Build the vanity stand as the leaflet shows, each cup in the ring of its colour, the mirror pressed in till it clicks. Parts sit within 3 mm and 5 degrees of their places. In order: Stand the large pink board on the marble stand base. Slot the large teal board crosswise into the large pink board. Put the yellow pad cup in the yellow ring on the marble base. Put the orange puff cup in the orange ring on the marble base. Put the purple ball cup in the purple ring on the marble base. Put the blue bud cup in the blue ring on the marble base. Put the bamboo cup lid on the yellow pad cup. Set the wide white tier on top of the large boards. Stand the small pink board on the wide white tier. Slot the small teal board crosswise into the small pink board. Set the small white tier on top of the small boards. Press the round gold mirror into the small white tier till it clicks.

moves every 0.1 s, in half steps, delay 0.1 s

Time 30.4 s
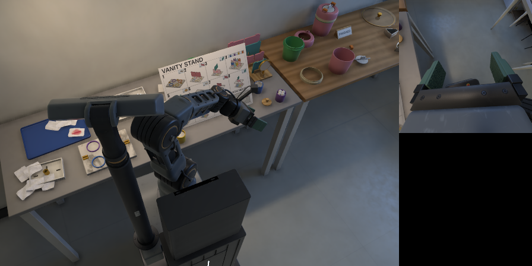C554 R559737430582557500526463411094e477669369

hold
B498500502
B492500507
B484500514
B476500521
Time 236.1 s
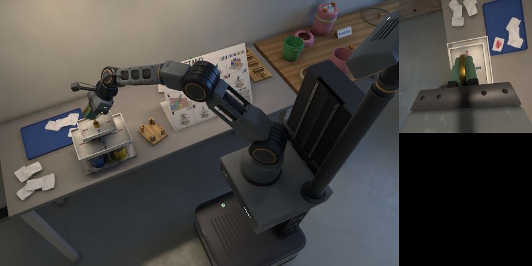C554 R401741436440574471456499590007e506679421

R500500500502500499539
hold
hold
hold
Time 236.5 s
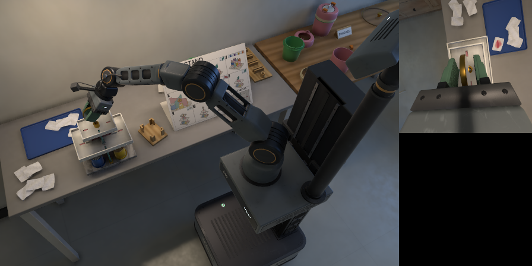C554 R401741437440575471456499590038e506679421

hold
hold
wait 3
R502488499
R502466499
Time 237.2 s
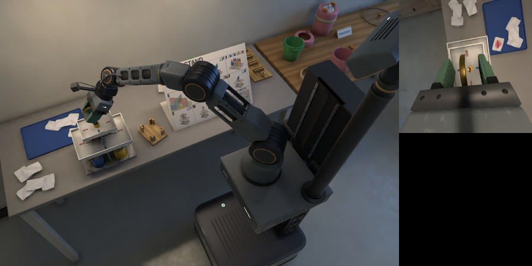C554 R401741437440575471456499590050e506679421

R508442503
R522424510
R548430519
R575452528
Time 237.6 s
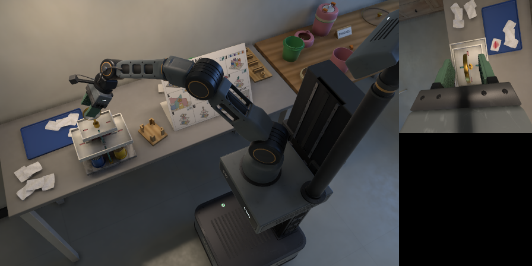C554 R403730437440575471456499590050e509674421

R592478536
R597494538
R599500538
R599500538
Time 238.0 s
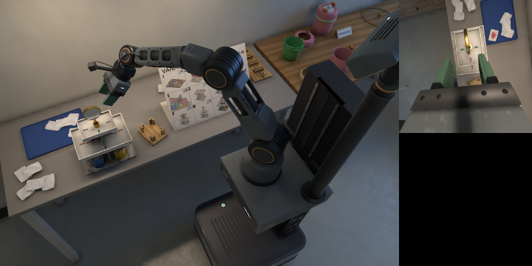C554 R421723444440574472456499590050e523663420

R599500538
R599502538
R592502536
R580502531
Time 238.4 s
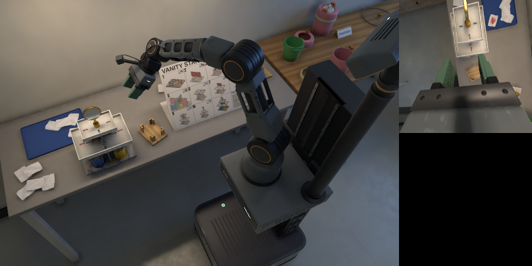C554 R440723452440574472456499590050e536656419

R563502524
R544502517
R525500510
R510500505
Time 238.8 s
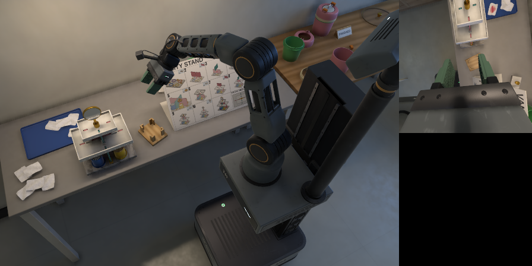C554 R457723458440575472456499590050e543654418

hold
hold
hold
hold
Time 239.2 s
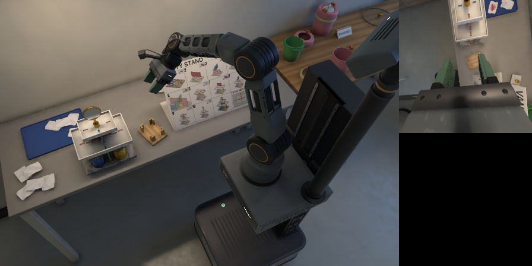C554 R458723459440575472456499590050e543654418

hold
hold
hold
hold
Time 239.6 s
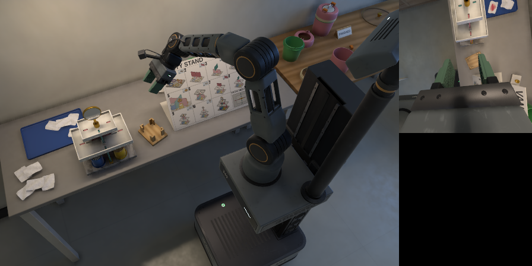C554 R458723459440575472456499590050e543654418

hold
hold
hold
hold
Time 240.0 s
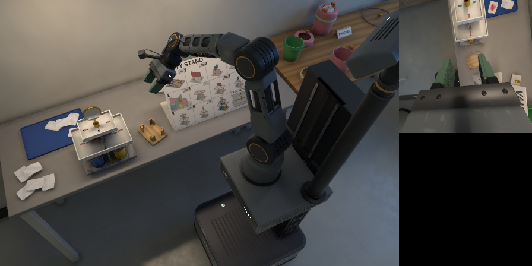C554 R458723459440575472456499590050e543654418

done
